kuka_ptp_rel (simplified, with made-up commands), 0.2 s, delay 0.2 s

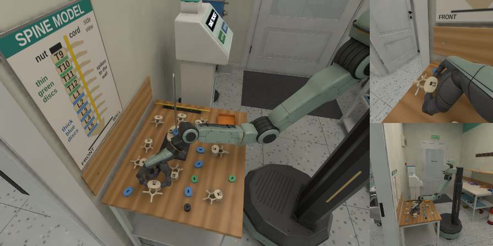R joints -46 35 71 20 -59 24, 526 631 55, -29 51 -81, 85 52 3, 30, tips 21 22 132, 22 90 133, 8 54 76, -14 51 67. Torso joints 487. Base. Camera 182 884 825, 42 -57 -71, -81 -59 -1

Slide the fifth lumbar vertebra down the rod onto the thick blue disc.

PTP_REL {A1 -0.13, A2 -0.18, A3 0.51, A4 -0.23, A5 -0.19, A6 0.20}
GRIP(14.9)
SET_base({forward -4.5, left 0.0, turn_left 0.01})
